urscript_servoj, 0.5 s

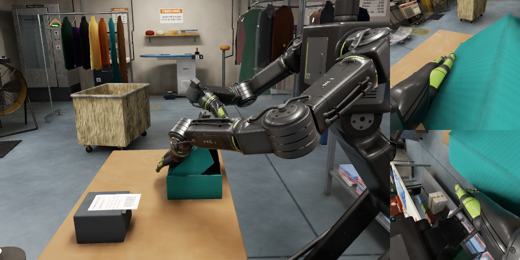R joints 46 29 -53 95 116 -95 61, 291 -20 205, -95 31 5, 15 56 -81, 28, tips 56 104 74, 26 141 100, 4 153 102, -18 145 97, -40 123 85. L joints 61 35 -80 81 99 -45 -3, 487 42 55, -37 -33 -87, -72 70 4, 29, tips 57 -104 74, 27 -143 98, 5 -153 102, -18 -145 97, -40 -123 85. Torso joints 434. Base. Camera 467 974 458, 0 -96 -28, -100 1 -2
servoj([0.7994, 0.5067, -0.9226, 1.6597, 2.0268, -1.6636, 1.0561]) # right
rq_move(179) # right
set_thumb([0.056, 0.104, 0.074]) # right
set_index([0.026, 0.141, 0.100]) # right
set_middle([0.004, 0.153, 0.102]) # right
set_ring([-0.018, 0.145, 0.097]) # right
set_little([-0.040, 0.123, 0.085]) # right
servoj([1.0648, 0.6042, -1.3970, 1.4179, 1.7269, -0.7852, -0.0475]) # left
rq_move(177) # left
set_thumb([0.057, -0.104, 0.074]) # left
set_index([0.027, -0.143, 0.098]) # left
set_middle([0.005, -0.153, 0.102]) # left
set_ring([-0.018, -0.145, 0.097]) # left
set_little([-0.040, -0.123, 0.085]) # left
set_torso([0.434])
set_base([0.000, 0.000, 0.0000])

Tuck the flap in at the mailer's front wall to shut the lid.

servoj([0.8099, 0.4941, -0.9234, 1.6305, 2.0246, -1.6703, 1.0471]) # right
set_index([0.027, 0.144, 0.096]) # right
set_ring([-0.018, 0.145, 0.098]) # right
set_little([-0.040, 0.123, 0.084]) # right
servoj([1.0583, 0.6232, -1.3995, 1.4539, 1.7181, -0.7807, -0.0375]) # left
rq_move(176) # left
set_thumb([0.053, -0.104, 0.075]) # left
set_index([0.027, -0.143, 0.097]) # left
set_middle([0.004, -0.153, 0.103]) # left
set_ring([-0.018, -0.145, 0.098]) # left
set_base([0.000, 0.000, -0.0001])
